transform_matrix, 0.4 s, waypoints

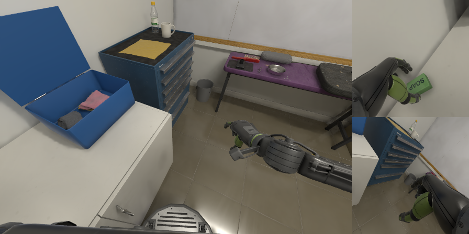R 400 -197 126, 28 8 -96, 94 16 29, 54, tips 15 -1 125, 15 94 125, 7 43 74, -10 41 66, -21 39 60. L 169 875 83, 12 10 -99, -74 -66 -16, 66, tips 15 -6 124, 23 -88 125, 6 -88 125, -9 -40 66, -22 -39 60. Base. Head 3 49. Camera 97 6 582, 66 3 -75, 5 -100 0
right matrix: -0.178 0.944 0.277 0.400 0.984 0.163 0.078 -0.197 0.029 0.286 -0.958 0.126; gripper: 0.054; thumb: 0.015 -0.001 0.125; index: 0.015 0.094 0.125; middle: 0.007 0.043 0.074; ring: -0.010 0.041 0.066; little: -0.021 0.039 0.060
left matrix: 0.665 -0.737 0.123 0.169 -0.747 -0.657 0.101 0.875 0.006 -0.159 -0.987 0.083; gripper: 0.066; thumb: 0.015 -0.006 0.124; index: 0.023 -0.088 0.125; middle: 0.006 -0.088 0.125; ring: -0.009 -0.040 0.066; little: -0.022 -0.039 0.060
base: 0.000 0.000 0.000
head: 0.049 0.850

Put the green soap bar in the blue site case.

right matrix: -0.178 0.945 0.275 0.400 0.984 0.163 0.079 -0.197 0.030 0.285 -0.958 0.126; index: 0.015 0.093 0.125; little: -0.020 0.039 0.059
left matrix: 0.666 -0.740 0.094 0.176 -0.746 -0.661 0.080 0.887 0.002 -0.123 -0.992 0.083; gripper: 0.065; thumb: 0.015 -0.008 0.124; index: 0.023 -0.087 0.125; middle: 0.006 -0.087 0.125; little: -0.021 -0.039 0.060
head: 0.048 0.850
